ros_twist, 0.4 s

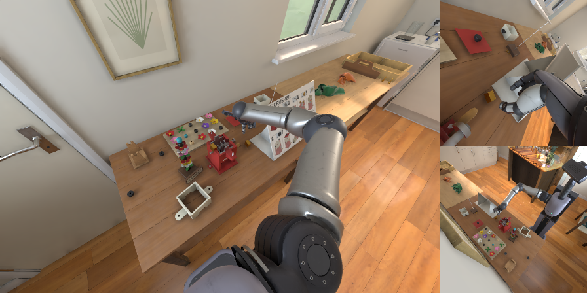R 498 -481 147, 0 1 -100, 21 -98 -1, 19, tips 13 17 105, 12 62 106, 6 36 62, -8 34 55. Base. Head -35 50. Camera 114 -47 686, 53 -37 -77, -57 -82 0

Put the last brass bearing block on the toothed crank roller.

twist: {linear: {x: -0.001, y: -0.049, z: -0.047}, angular: {x: -0.02, y: -0.01, z: -0.70}}
gripper: {position: 0.020}
thumb: {thumb_x: 0.000, thumb_y: 0.000, thumb_z: 0.000}
index: {index_x: 0.000, index_y: 0.000, index_z: 0.000}
middle: {middle_x: 0.000, middle_y: 0.000, middle_z: 0.000}
ring: {ring_x: 0.000, ring_y: 0.000, ring_z: 0.000}
cmd_vel: {linear: {x: 0.000, y: 0.000}, angular: {z: 0.000}}
head: {pan: 0.00, tilt: 0.00}
